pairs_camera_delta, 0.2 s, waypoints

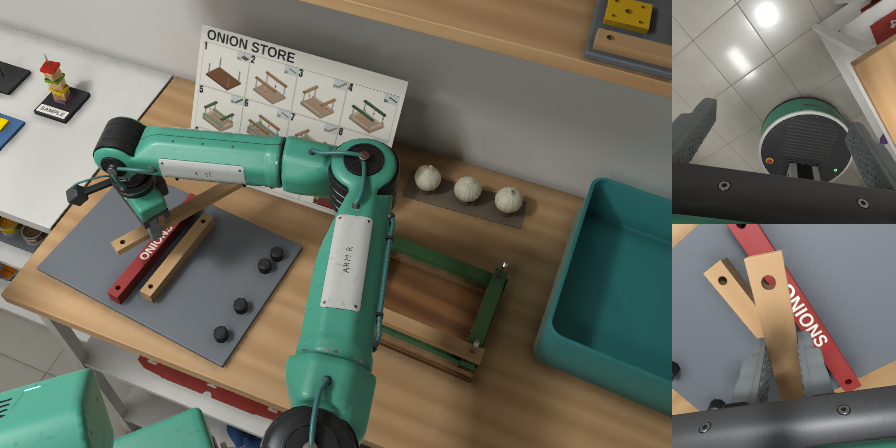R -330 6 1147, -3 59 81, -62 -64 45, 23. L -722 61 980, -2 58 81, 91 -32 25, 110. Base. Camera 1060, 2 -58 -81

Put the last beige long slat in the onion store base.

R: position x=+102 y=+4 z=-22 rotation rx=-1.1 ry=+8.6 rz=+11.6 grip=-23 | L: position x=+1 y=+0 z=+0 rotation rx=+0.1 ry=-0.1 rz=+0.0 | base forward=+0 left=+0 turn_left=+0.0
